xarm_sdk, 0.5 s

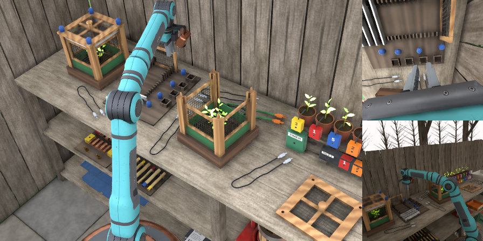R 762 328 1056, 0 -1 -100, 97 24 0, 19. Base. Camera -481 -971 2298, 51 52 -69, 66 -75 -9
arm.set_servo_cartesian([762.4, 328.3, 1055.6, -180.0, 0.4, 103.9])
arm.set_gripper_position(147)
base.move(0.0, 0.0, 0.0)

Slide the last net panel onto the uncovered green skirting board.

arm.set_servo_cartesian([827.6, 446.1, 1036.1, -179.7, 0.3, 97.4])
base.move(0.0, -0.1, 0.0)
